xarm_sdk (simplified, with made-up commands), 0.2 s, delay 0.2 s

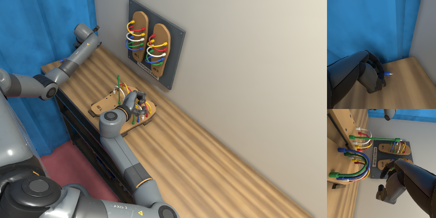R 552 -5 137, 84 -22 -50, 41 86 31, 8, tips 17 29 107, 26 64 109, 6 44 75, -13 41 67. L 586 599 24, 33 -3 -94, 29 -95 13, 0, tips 18 -37 108, 24 -51 109, 6 -44 64, -13 -41 57. Base. Camera 166 -424 779, 51 42 -75, 75 -65 15
right.set_servo_cartesian([552.0, -5.4, 137.3, 148.2, 54.1, 127.9])
right.set_gripper_position(70)
right.move_thumb(17.2, 29.5, 107.3)
right.move_index(25.5, 63.9, 108.5)
right.move_middle(5.6, 43.8, 74.7)
right.move_ring(-13.1, 40.6, 66.6)
left.set_servo_cartesian([585.6, 598.6, 23.8, 172.1, -17.9, 19.4])
left.set_gripper_position(0)
left.move_thumb(18.0, -36.9, 107.6)
left.move_index(24.3, -50.8, 108.8)
left.move_middle(5.6, -44.1, 63.7)
left.move_ring(-13.4, -41.4, 57.1)
base.move(0.0, 0.0, 0.0)

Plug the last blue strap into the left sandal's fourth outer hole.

right.set_servo_cartesian([532.6, 27.8, 161.2, 147.3, 54.9, 133.7])
right.set_gripper_position(71)
right.move_thumb(17.1, 29.4, 107.3)
right.move_index(25.3, 63.8, 108.5)
right.move_middle(5.6, 43.8, 74.6)
right.move_ring(-13.3, 40.1, 66.6)
left.set_servo_cartesian([591.1, 587.6, 61.7, 170.0, -19.5, 11.9])
left.move_thumb(19.2, -51.2, 99.5)
left.move_index(23.3, -37.9, 99.7)
left.move_middle(5.6, -44.8, 63.4)
left.move_ring(-13.4, -42.4, 56.1)
